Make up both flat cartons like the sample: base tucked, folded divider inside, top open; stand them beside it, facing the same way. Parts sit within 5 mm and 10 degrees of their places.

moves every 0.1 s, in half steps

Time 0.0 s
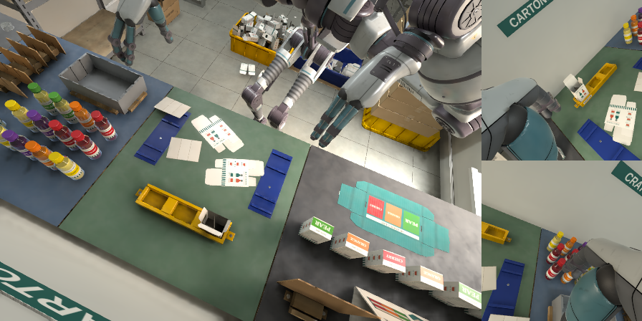C562 R447613398500600500431500428119t521486652i530630654m506630655e423602515 L568597334499600500569501572119t521514652i530370654m506370654e679609359

hold
B502498505
B506494518
B513488536
B519483553
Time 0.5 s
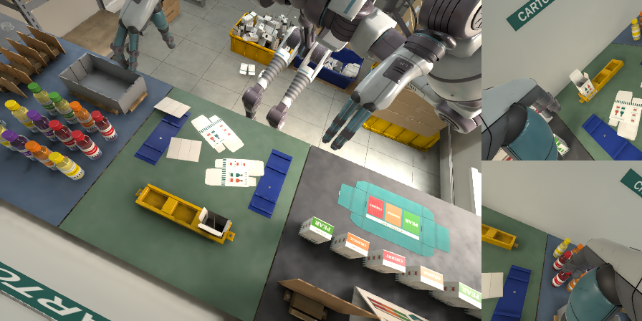C562 R451612388500600500436500424119t521486652i530630654m506630655e420602506 L576596332499600500564501577119t521514652i530370654m506370654e684609363

B523480564
B525479568
B525479567
B522481560
B517485548
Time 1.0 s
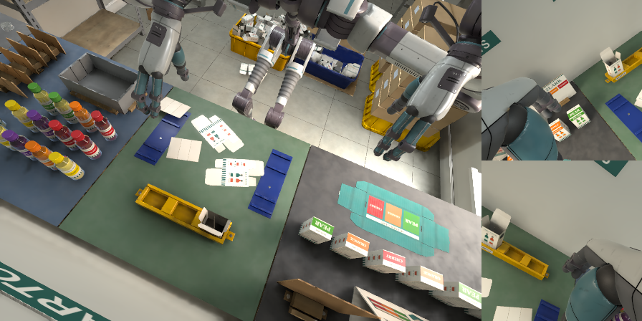C562 R468613355500600501455501411119t521486652i530630654m506630655e411602463 L602597329499600500545501589119t521514652i530370654m506370654e701609384

B511490530
B504496513
hold
hold
hold
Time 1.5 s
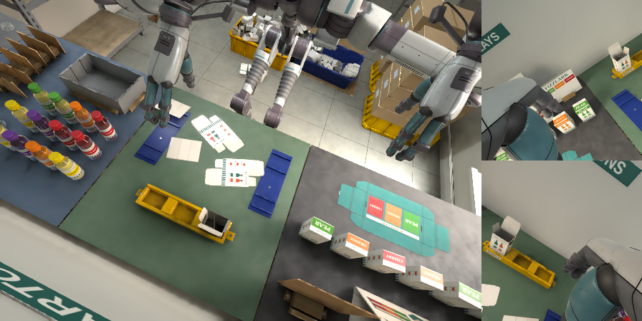C562 R472613351500600500458500409119t521486652i530630654m506630655e411602453 L607597330499600499541501591119t521514652i530370654m506370654e704609390

hold
hold
hold
hold
hold
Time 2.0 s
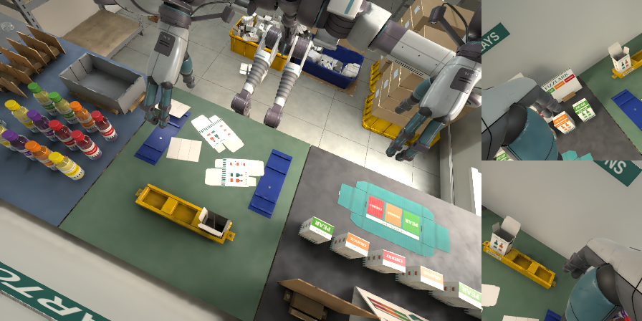C562 R472613351500600500458500409119t521486652i530630654m506630655e411602453 L607597330499600500541501591119t521514652i530370654m506370654e704609390

R500502500 L500502500
Re500498503 Le504494504
hold
R500500500e500488506 L500500500e508482512
Re500486508 Le512478516
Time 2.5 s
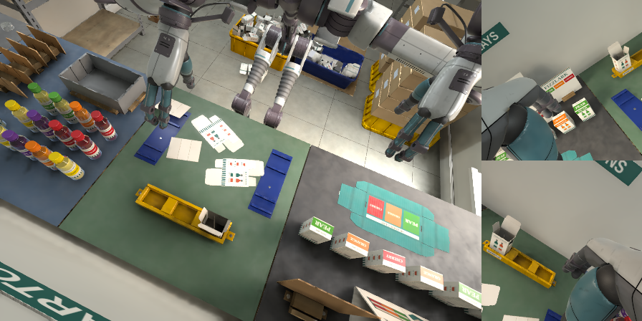C562 R472613351500600501458501409119t521486652i530630654m506630655e411601454 L607597329499600500541501591119t521514652i530370654m506370654e705608391

Re500482508 Le514472520
Re500484508 Le514472520
Re500484508 Le514472520
Re500480511 Le515466522
Re500480511 Le516464523
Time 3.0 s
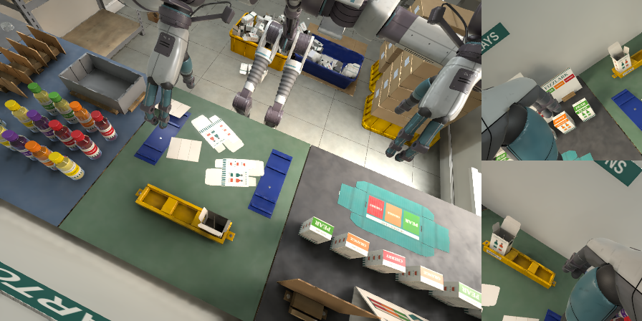C562 R472613351500600501458501409119t521486652i530630654m506630655e411596456 L607597329499600500541501591119t521514652i530370654m506370654e708600396

R500502500e500476511 Le516462523
Re500478511 Le515464522
Re500476511 L500502500e515460522
Re500478511 Le515460522
Re501478510 Le512462519
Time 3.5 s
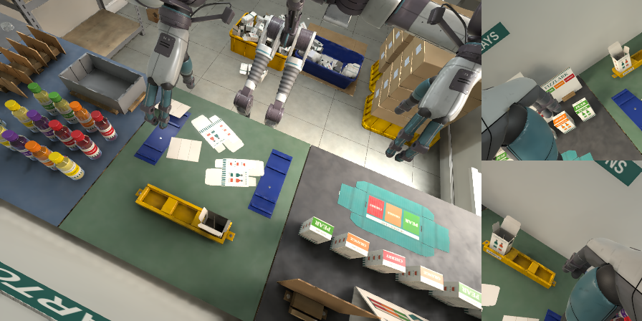C562 R472613351500600501458500409119t521486652i530630654m506630655e410590459 L607597329499600500541501591119t521514652i530370654m506370654e712590401

Re501476510 Le512460519
Re501474510 Le512458519
Re501476510 L501500501e511460517
Re501476510 Le509462516
Re501476510 Le508462514
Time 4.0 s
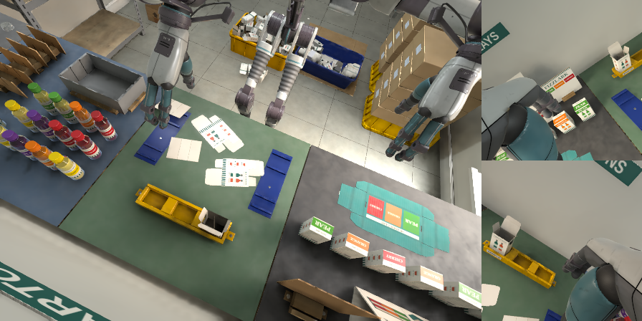C562 R472613351500600501458500409119t521486652i530630654m506630655e411584462 L607597330500600500541501591119t521514652i530370654m506370654e714580406

Re503476509 L500500500e507464513
R500500500e503474509 Le507464513
R500498500e504472510 L500498500e507464513
R500498500e503478509 Le504470510
Re503482506 Le504478507
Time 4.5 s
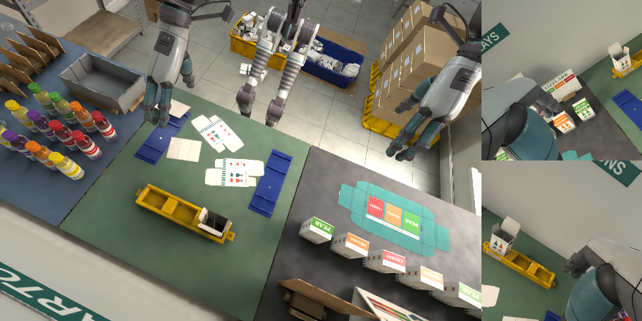C562 R472613350500600500458500409119t521486652i530630654m506630655e411577464 L607597329499600500541501591119t521514652i530370654m506370654e716571409

L500500500
hold
hold
hold
hold
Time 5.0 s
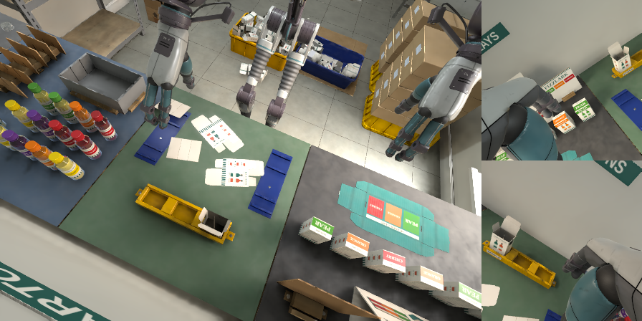C562 R472613351500600501458500409119t521486652i530630654m506630655e411577464 L607597329499600500541501591119t521514652i530370654m506370654e716570409

hold
hold
R527518488500492500500t500502501i500498501m500498500 L484500498511490506500t500498501i500502501m500502500
R556542475500484500500t500505501i500495501m500494500e519518468 L469502493525480512500t500495501i500505501m500506500e470510459
R582566461500478500500t500508501i500492501m500491500e530528453 L455504487535470517500t500492501i500508501m500509500e456516442
R589572455499476501500t500507501m500495500e536534447 L450504484539466518500t500490501i500510500m500511500e454518439
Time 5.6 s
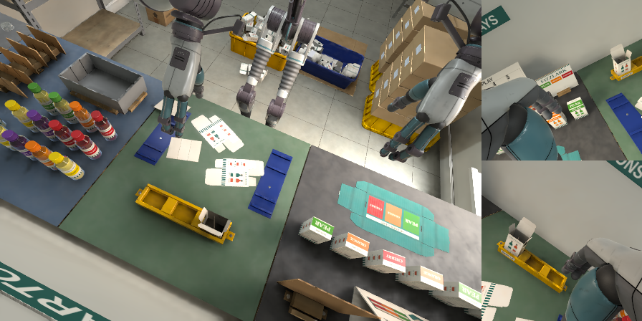C562 R482620346500600500467500406113t522491653i530624655m506625654e415579458 L601597329491599513530490595113t522509653i530376655m506375654e711572402

R596580456500474500500t500506500i500496500m500495500e540542443 L445508488540464520500t500489500i500510500m500511500e451522442
R597576458497474500500t500501500i500501500m500499500e543542443 L447504490542464521500t500489500i500510500m500511500e455520449
R597574460497474500500t500504501i500498500m500498500e545542446 L448504491542462521500t499489500i500510500m500511500e457518455
R596574462497474500500t500501500i500499500m500499500e547542448 L448508491542462521500t499489500i500511500m500511500e460518461
R585564462499476499500i500499500e545536455 L446508493540464520500t500489500i500511500m500511500e464516468
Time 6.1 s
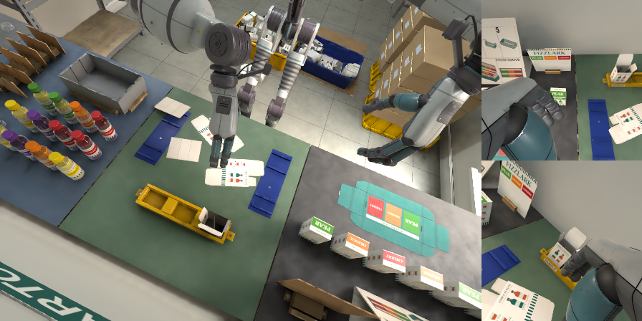C562 R504638337499600500487500401103t522497654i530620655m506621654e427590443 L588598328467586539506460592083t521494653i530390655m506390654e700577389

R570556467499480499500t500505500i500499500m500498500e539532463 L446510493540464520500t500489500i500511500m500511500
R542532480t500510501i500495501m500496500e522518479 L446508493542464521500t500490500i500511500m500511500
Rt500499500i500498500m500498500 L448510494542464521500t500491500i500511500m500511500
L448508497542464521500t500491500i500511500m500512500
L446506498540462520500t500491500i500512500m500512500
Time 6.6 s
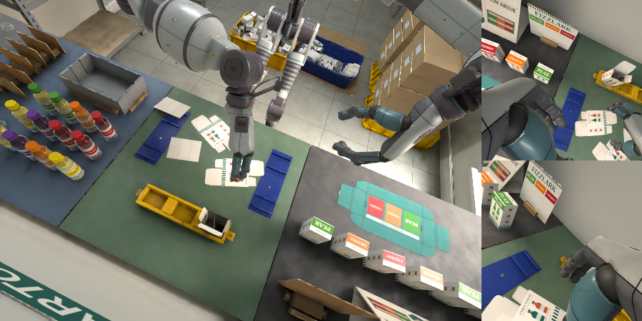C562 R516648331499600500498500400095t522502654i530617655m506618654e432594438 L573599326438559552490429570051t521479653i530408655m506407654e692583383

L446510498540462520500t500491500i500507500m500510500
L448510497542464521500t500490500i500506500m500505500
L446512498542464521500t500500499i500502500m500501500
L446510498542462521500t500497499i500506499m500502499e494518500
L446510501542462521500t500499500i500502500m500501500
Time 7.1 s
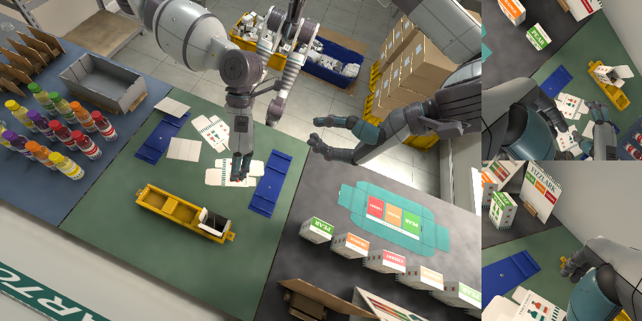C562 R516648331500600499498499400100t522498654i530618655m506618654e432594438 L557601325414527543488407534030t521469653i530418655m506418655e689589382

L446510504542464521500t500497500
L450510503536468518500t500497500
L459506500531474515500i500502500m500501500
L477502499517484509500t501494499i500505499m500503499
L493502501t500499501i500499500m500501500
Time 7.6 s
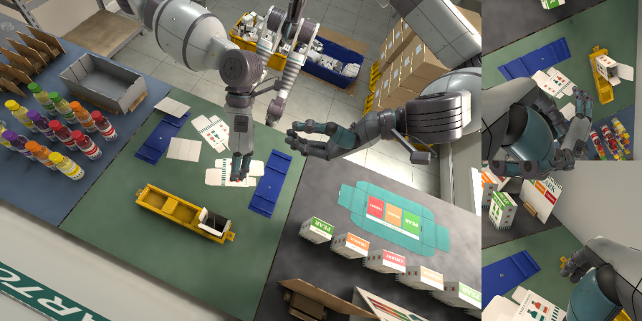C562 R516648331500600499498499400100t522498654i530618655m506618654e432594438 L545602324402501522499400501025t521465653i530421655m506420654e688594382

Li500498500
L501500501500500500500m500499501
R500506500 Lm500499500
R500534500
R500566503
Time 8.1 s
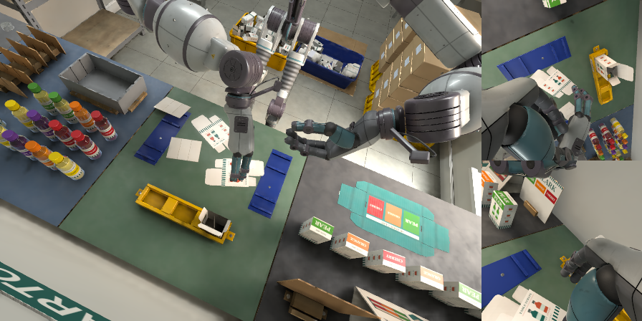C562 R516648332500600499498499400100t522498654i530618655m506618654e433595438 L544602325402500521500400500024t521465654i530420655m506420655e688594382

R500584503
R500582503499498499500e505540511
R501570501e505532509
R499556501e505526506
R500544500 L500500500
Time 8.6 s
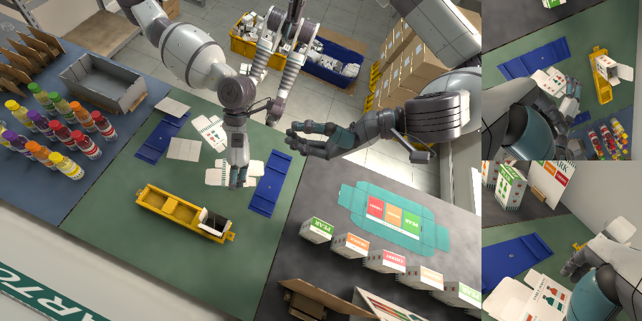C562 R516669332500600499499499400100t522498654i530618655m506618654e434605441 L544602325402500521500400500025t521465654i530420655m506420654e688594382

R500532500
R500516500
hold
Rt500501500i500499500m500498500
Rt500504500i500496500m500494500
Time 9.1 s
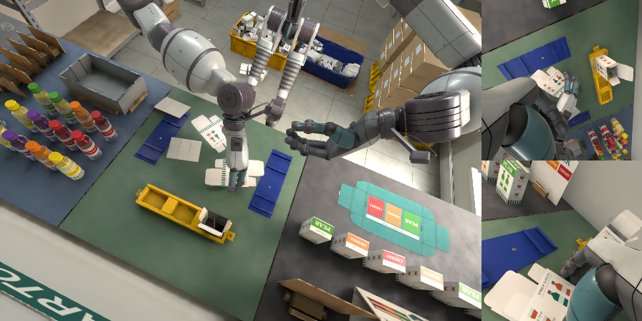C562 R516673332500600499499499400099t522498653i530617655m506618654e435607441 L544601325402500521500400500025t521465654i530420655m506420654e688594382

Rt500508500i500493500m500491500
Rt500511500i500490500m500489500
Rt500512500i500489500m500488500
Rt500512500i500489500m500488500
Rt500512500i500489500m500502500
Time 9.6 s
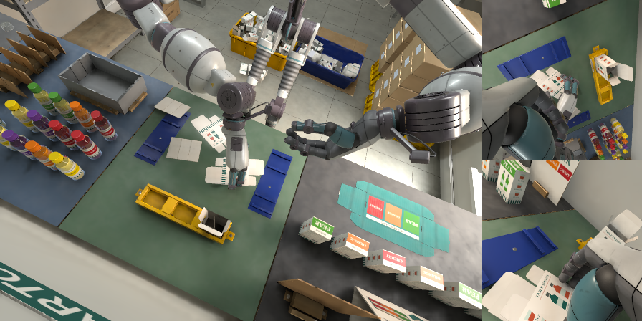C562 R516673332500600499499499400078t522506653i530603655m506606655e435607441 L544601325402500521500400500025t521465654i530420655m506420654e688594382

Rt500501500i500495500m500499500
Rt500504501i500501500
hold
hold
Rt500503500
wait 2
R500496500
R500484500
R499466499
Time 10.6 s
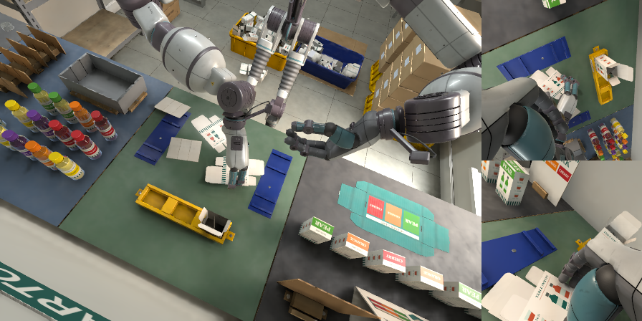C562 R516671332500600499499499400078t521506653i530603655m506607655e435607441 L544602324402500521500400500025t521465654i530420655m506420654e688594382

R499450499e493474496
R499426501500502500500e490458493
R496406501e487448493
R486388500501504501500e485442495
R474382502501506501500e482438498
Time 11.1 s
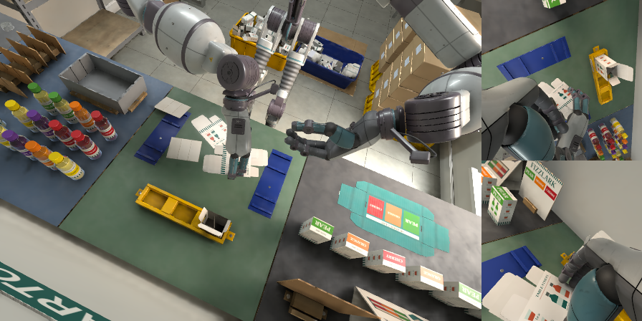C562 R515652332500600499497499400077t521507653i530603655m506606655e432596440 L544601324402500521500400500025t521465654i530420655m506420654e688594382

R463378502501510501500e480434502
R459380503501510501500e480436505
R455380501501512501500e483434505
R455384501501512501500e486436505
R455382501501512501500e489436505
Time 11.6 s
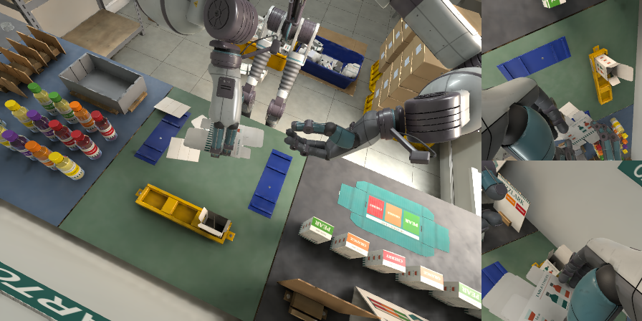C562 R503617333499600499487499401077t521507653i530603655m506606655e427580441 L544601324402500521500400500025t521465654i530420655m506420654e688594382

R455386501501512501500e491440505 L496500501
R460400502501510501500e494448505 L464500509
R470422501501508501500e497456503 L432500515
R483456499 L419502516
Rt500502500i500499500m500498500 L430504513
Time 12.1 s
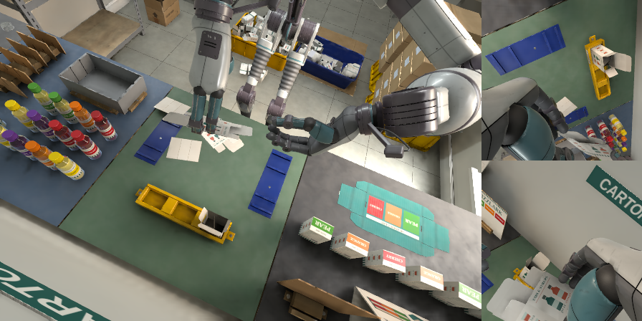C562 R495598333498600500480500402075t521509654i530603655m506605655e425568443 L532602327402500521500400500025t521465654i530420655m506420654e681596377

R499500499500500500500 L460500507
L487500504
Ri500499500
hold
hold
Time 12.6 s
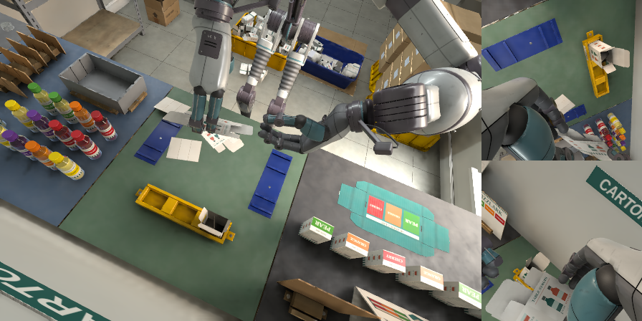C562 R496598333498600500480500402072t521510654i530602655m506604655e425568443 L529601328402500521500400500025t521465654i530420655m506420654e678597375

hold
hold
hold
hold
hold
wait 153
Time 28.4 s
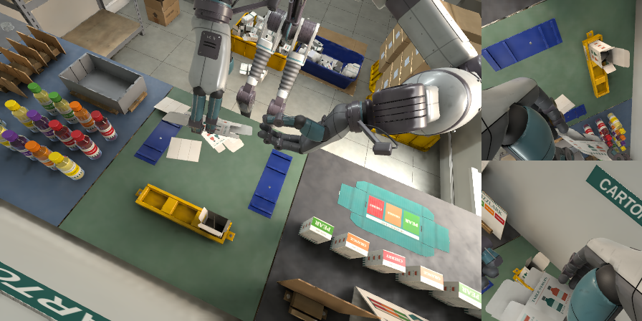C562 R496598333498600500480500402072t521510654i530602655m506604655e425568443 L528602328402500521500400500025t521465654i530420655m506420654e678597375

hold
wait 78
L500508500486500502500
L500516500473498506500
L501522501466496507500
L501522501464496506500
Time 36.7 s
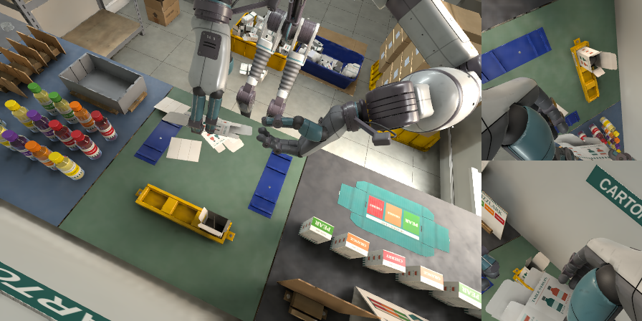C562 R496598333499600500480500402072t521510654i530602655m506604655e425568443 L528604328402500520503401515025t521465654i530420655m506420654e681598378

L499522501464498506500
L499522501463498507500
L496524501463496507500
L487522504466496507500
L469516508477498505500
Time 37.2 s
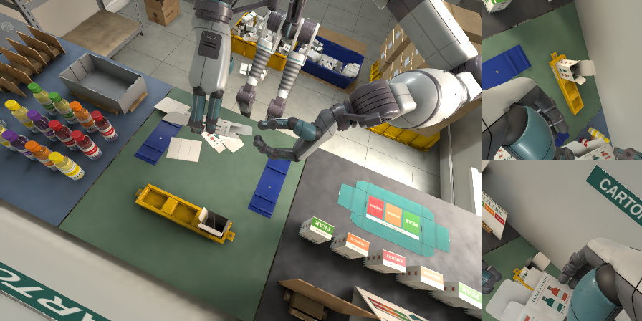C562 R496598333498600500480500402072t521510654i530602655m506604655e425568443 L527610328401501517508413548025t521465654i530420655m506420654e685601382

L453508508489498502500e471512484
L449502510
L457500507
L476500504
hold
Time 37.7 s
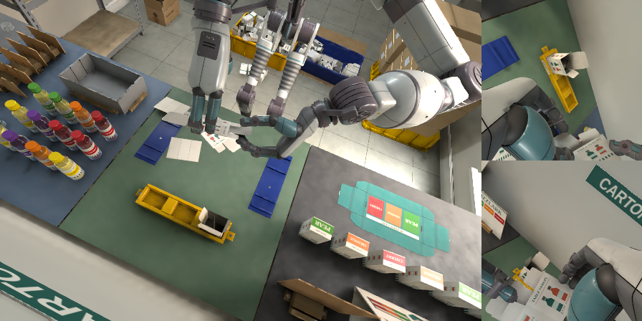C562 R495598333499600500480500402072t521510654i530602655m506604655e425568443 L517611330401501517508414551025t521465654i530420655m506420654e678604378

hold
Lt500496499i500502500m500501500
Lt500493499i500505500m500505500
hold
Li500505500m500505500
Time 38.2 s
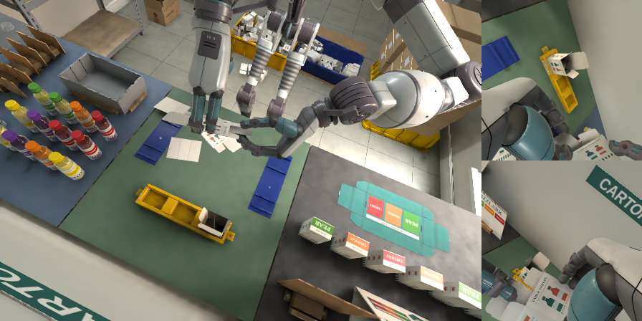C562 R496598333498600500480500402072t521510654i530602655m506604655e425568443 L517611330401501516508414551015t522459653i530424655m506423654e678604378

Lt500497500i500505500m500505500
Lt500497500i500505500m500505500
Li500506500m500505500
Lt500497500i500506500m500505500
Lt500497500i500506500m500505500
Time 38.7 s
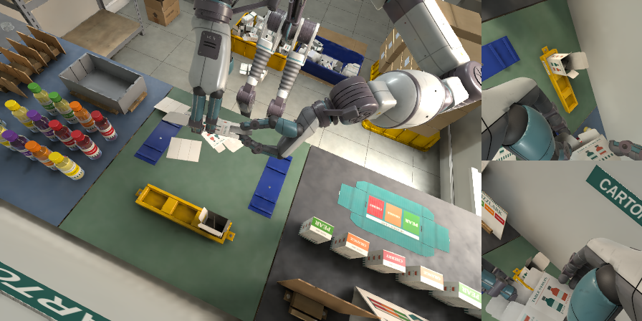C562 R496598333498600500480500402072t521510654i530602655m506604655e425568443 L517611330401501516508414551004t522455653i530431655m506431654e678604378

Lt500497501m500505500
Rt500502500i500498500m500498500 Lt500497501
Lt500499500i500503499m500500499
Lt500492497i500507498m500501499
Rt500502500i500498500m500498500 Lt501486494i500510496m500503498
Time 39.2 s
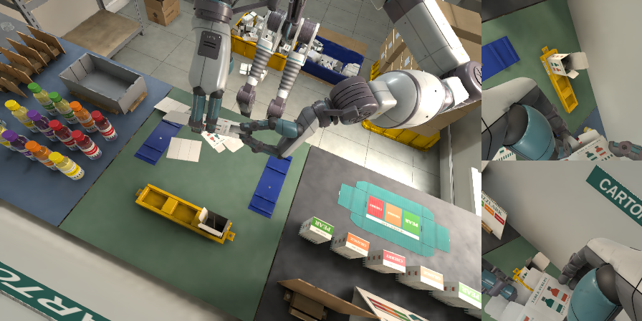C562 R496598333498600500480500402069t522512654i530600655m506602655e425568443 L517611330401501516508414551000t522453653i530436655m506434654e678604378

Rt500502500m500498500 Lt501485494i499511496m500505498
Lt501484495i499512496m500506498
Li499511496
hold
Lt502484494
hold
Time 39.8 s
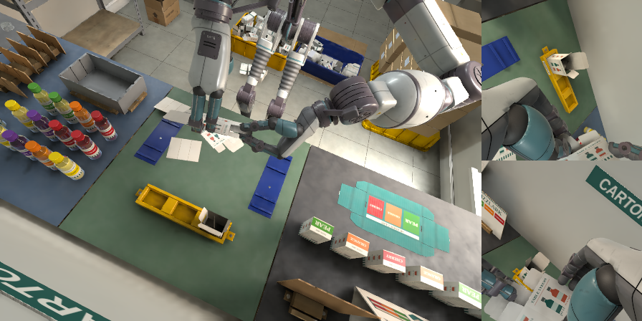C562 R496598333498600500480500402066t522513654i530599655m506601655e425568443 L517611330401501516508414551000t521452653i529437655m506436654e678604378

hold
hold
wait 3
Rt500502500i500498500m500498500
hold
Rt500502500m500497500
